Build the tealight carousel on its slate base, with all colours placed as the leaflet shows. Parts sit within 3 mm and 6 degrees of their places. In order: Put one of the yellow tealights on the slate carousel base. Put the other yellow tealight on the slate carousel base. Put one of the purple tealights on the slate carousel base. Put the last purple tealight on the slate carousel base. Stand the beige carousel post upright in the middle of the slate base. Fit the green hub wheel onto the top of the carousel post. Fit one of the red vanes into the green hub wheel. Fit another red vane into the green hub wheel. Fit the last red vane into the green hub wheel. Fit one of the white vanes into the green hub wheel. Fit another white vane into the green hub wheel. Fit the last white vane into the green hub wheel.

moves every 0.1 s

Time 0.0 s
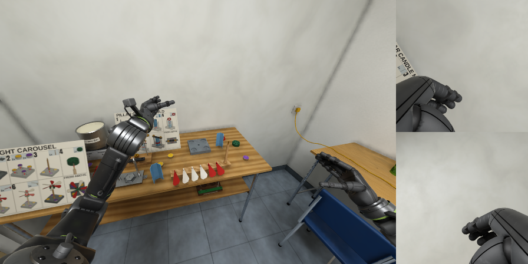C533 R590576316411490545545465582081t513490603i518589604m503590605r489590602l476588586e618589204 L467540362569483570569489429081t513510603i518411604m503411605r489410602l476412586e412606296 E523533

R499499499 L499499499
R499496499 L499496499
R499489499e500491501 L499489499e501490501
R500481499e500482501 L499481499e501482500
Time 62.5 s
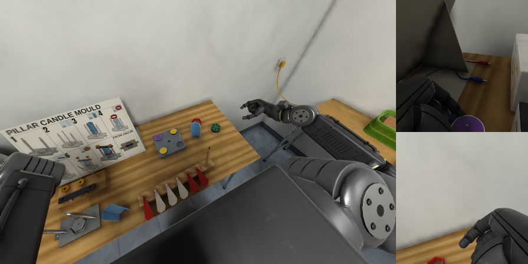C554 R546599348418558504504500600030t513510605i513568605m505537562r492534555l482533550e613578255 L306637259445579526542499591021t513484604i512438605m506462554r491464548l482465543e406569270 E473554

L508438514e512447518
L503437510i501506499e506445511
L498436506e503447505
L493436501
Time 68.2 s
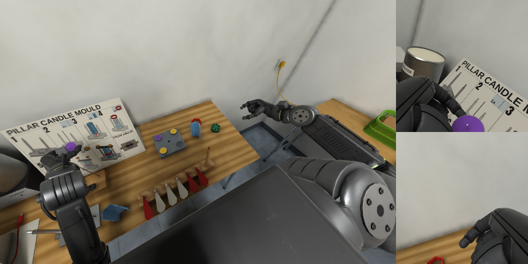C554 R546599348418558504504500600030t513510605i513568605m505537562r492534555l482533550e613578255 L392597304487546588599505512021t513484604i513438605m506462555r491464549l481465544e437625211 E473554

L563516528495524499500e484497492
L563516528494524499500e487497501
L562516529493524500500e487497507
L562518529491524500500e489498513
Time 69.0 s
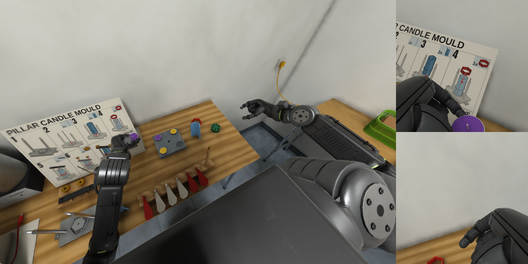C554 R546599348418558504505500600030t513510605i513568605m505537562r492534555l482533550e613578255 L434610323529562573592503461021t513484604i513438605m506462555r491464549l481465544e431624217 E473554

L556532525488524504500e497496525
L552537523488524505500e487492526
L548543522488523506500e486491525
L544549519489521506500e492492523
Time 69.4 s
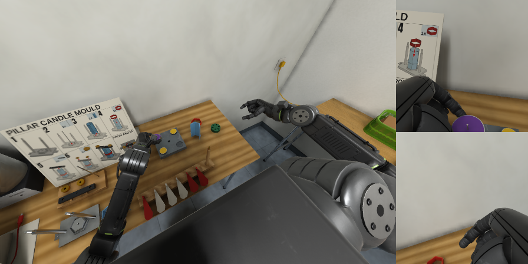C554 R546599348418558504504500600030t513510605i513568605m505537562r492534555l482533550e613578255 L452623330541573554579502438021t513484604i513438605m506462555r491464549l481465544e429622225 E473554

L540553517491518506500e502495519
L533553513494513504500e508499513
L524549510496508503500e510501508
L514538505
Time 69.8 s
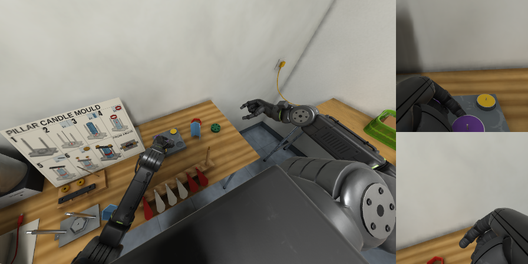C554 R546599348418558504505500600030t513510605i513568605m505537562r492534555l482533550e613578255 L463640335545579543569500428021t513484604i513438605m506462555r491464549l481465544e430621230 E473554

L506525502499502501500
L501513499
L500505499
hold
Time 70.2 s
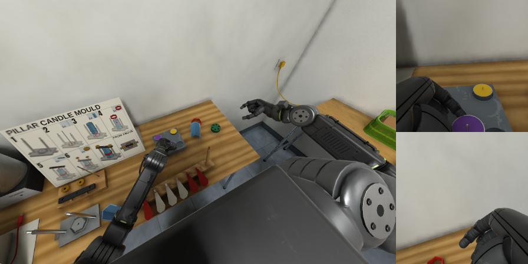C554 R546599348418558504504500600030t513510605i513568605m505537562r492534555l482533550e613578255 L464645335545579542568500427021t513484604i513438605m506462555r491464549l481465544e432622230 E473554

hold
hold
L503499501
L506500505
L515504512
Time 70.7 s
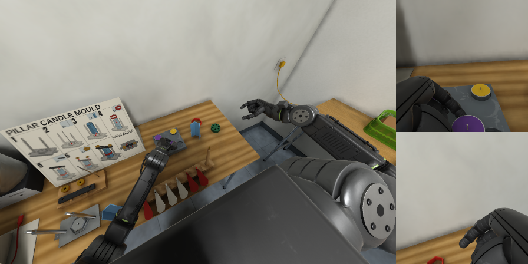C554 R546599348418558504504500600030t513510605i513568605m505537562r492534555l482533550e613578255 L465645336545579542568500427021t513484604i513438605m506462555r491464549l481465544e433622230 E473554

L521508518
L520513517
L514515512
L506512505
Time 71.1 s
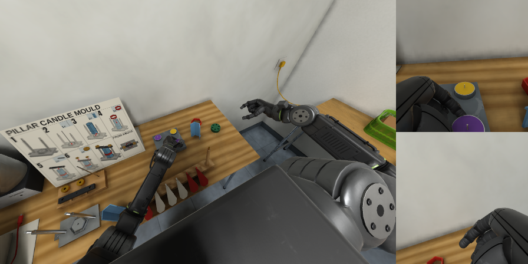C554 R546599348418558504504500600030t513510605i513568605m505537562r492534555l482533550e612578255 L471649342545579542568500427021t513484604i513438605m506462555r491464549l481465544e438621235 E473554

L502508501
L500505499
L500504499
L500503499
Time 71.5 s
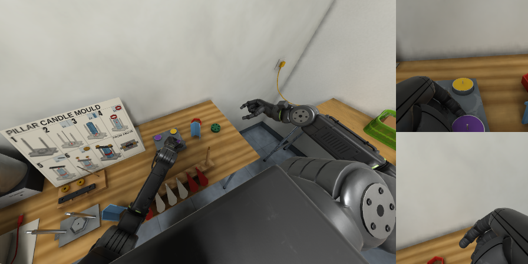C554 R546599348418558504504500600030t513510605i513568605m505537562r492534555l482533550e613578255 L471651342545579542568500427021t513484604i513438605m506462555r491464549l481465544e440621236 E473554

L500503499
L499503499
L499503498
L499503498
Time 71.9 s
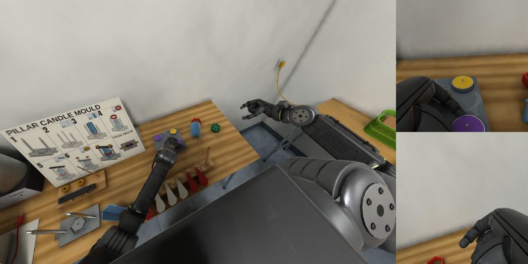C554 R546599348418558504504500600030t513510605i513568605m505537562r492534555l482533550e613578255 L471653342545579542568500427021t513484604i513438605m506462555r491464549l481465544e440621236 E473554

L500504499
L500503499
Lt499494500i501507499l501500500
hold
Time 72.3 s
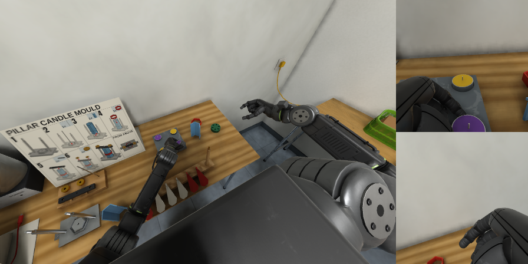C554 R546599348418558504504500600030t513510605i513568605m505537562r492534555l482533550e613578255 L471653342545579542568500427021t514484605i513438605m506462555r491464549l482465544e440621236 E473554

hold
L500500499t499490498i501511498m500500499
Lt499492498i501509498
Lt499497500i500503500
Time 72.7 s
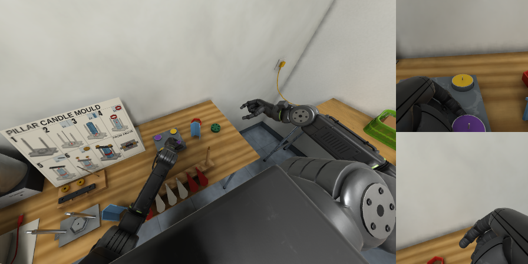C554 R546599348418558504504500600030t513510605i513568605m505537562r492534555l482533550e613578255 L471653342545579542568500427021t514484605i513438605m506462554r491464549l482465544e440621236 E473554

Lt500501500i500499500m500500501
L500500499t500502500i500498500m500500501
Lt500503500i500498500
Lt500503500i500497500
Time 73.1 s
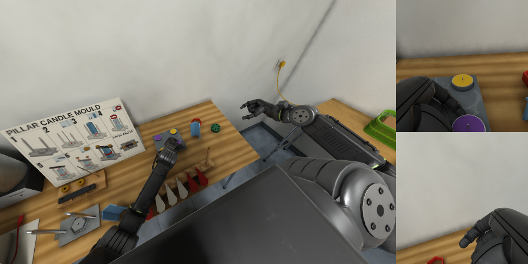C554 R546599348418558504504500600030t513510605i513568605m505537562r492534555l482533550e613578255 L471653342545579542568500427024t514486605i513436605m506462555r491464549l482465544e440621236 E473554

Lt500506500i500494500m500500501r500500501l500500501
Lt499506500i500493500m500501504r500500502
Lt498506500i499493500m500501505r500502505l501502503
Lt499502500m500500505l501502503
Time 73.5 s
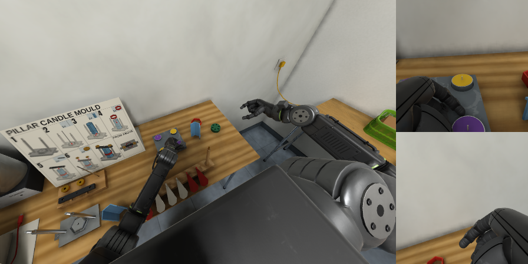C554 R546599348418558504504500600030t513510605i513568605m505537562r492534555l482533550e613578255 L471653342545579542568500427032t513492605i513431605m506463559r491465552l482467546e440621236 E473554

Lt499499500i499496500m500500503r500500502l500501503
Li499496500m500500502r500500502
Ll500500502
Li499497500
hold
Lr500500501
Li499498500
R497501497500500499500t500505500i500495500 L499497499
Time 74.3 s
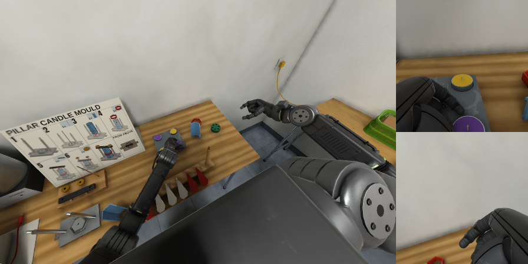C554 R546599348418558504504500600030t513510605i513568605m505537562r492534555l482533550e613578255 L471653342545579542568500427031t513490605i513430606m506463562r492466555l482467550e440621236 E473554

R494505493500499498500e495510497 L499493499
R489510489500497494500t500501500i500498500e492516497 L496482496i499499500e492498500
R485514485500494488500t500501500i500498500e490521499 L491468491i500503500e485499497
R482517481500491482500t500506499i500494499m500500499r500500499l500500499e491519504 L481458482
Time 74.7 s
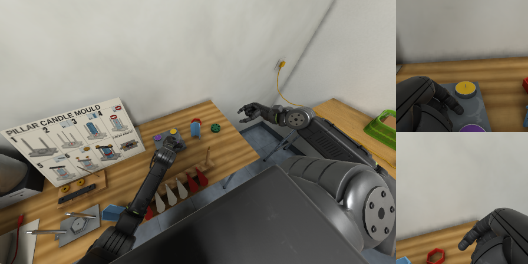C554 R542603344423564501500500600024t513514605i513564605m505537562r492534555l482533550e611582254 L470647341545579542568500427031t513490605i512430606m506463562r492466556l482467550e438621235 E473554

R479518480501488479500t500502500i500498500m499500500r500500501l500501500e495511509 L470454473i501503500
R476522477502486479500i500501500m500500501l500501500 L461456465e459497477
R472527473502483481500t500498500m500500501r500500501l500500501 L455459461e454494472
R470532470501481488500 L452464458e447489470
